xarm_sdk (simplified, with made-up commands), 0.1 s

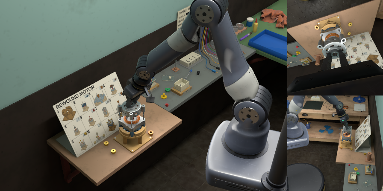R 519 -59 202, 34 -14 -93, 40 92 0, 25. Base. Camera 54 1064 1189, 27 -74 -62, -94 -34 -1
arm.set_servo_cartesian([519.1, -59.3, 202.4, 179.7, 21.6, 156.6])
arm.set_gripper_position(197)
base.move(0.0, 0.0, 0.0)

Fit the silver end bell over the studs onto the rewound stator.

arm.set_servo_cartesian([520.0, -59.9, 199.8, 179.7, 21.7, 156.6])
arm.set_gripper_position(122)
base.move(0.0, 0.1, 0.0)
